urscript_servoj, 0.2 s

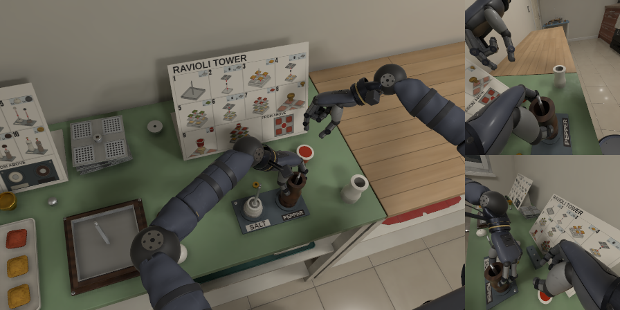R joints 93 50 -89 76 125 -63 -12, 601 -201 207, -29 35 -89, 77 64 0, 16, tips 15 25 124, 15 69 126, 6 43 74, -10 40 66, -21 39 59. L joints 81 13 -90 74 114 -52 -10, 509 -118 104, -40 -18 -90, -38 92 -1, 36, tips 15 -20 124, 23 -70 125, 6 -72 125, -10 -43 56, -22 -42 51. Torso joints 707. Base. Camera 158 266 1015, 46 -24 -85, -35 -93 7
servoj([1.6157, 0.8679, -1.5596, 1.3213, 2.1810, -1.0910, -0.2162]) # right
rq_move(213) # right
set_thumb([0.015, 0.025, 0.124]) # right
set_index([0.015, 0.069, 0.126]) # right
set_middle([0.006, 0.043, 0.074]) # right
set_ring([-0.010, 0.040, 0.066]) # right
set_little([-0.021, 0.039, 0.059]) # right
servoj([1.4203, 0.2253, -1.5751, 1.2873, 1.9962, -0.9017, -0.1782]) # left
rq_move(158) # left
set_thumb([0.015, -0.020, 0.124]) # left
set_index([0.023, -0.070, 0.125]) # left
set_middle([0.006, -0.072, 0.125]) # left
set_ring([-0.010, -0.043, 0.056]) # left
set_little([-0.022, -0.042, 0.051]) # left
set_torso([0.707])
set_base([0.000, 0.000, 0.0000])

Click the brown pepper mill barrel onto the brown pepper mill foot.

rq_move(215) # right
set_index([0.015, 0.068, 0.126]) # right
servoj([1.4107, 0.2248, -1.5810, 1.2905, 1.9827, -0.8909, -0.1789]) # left
rq_move(198) # left
set_thumb([0.020, -0.063, 0.107]) # left
set_index([0.021, -0.048, 0.118]) # left
set_middle([0.005, -0.050, 0.116]) # left
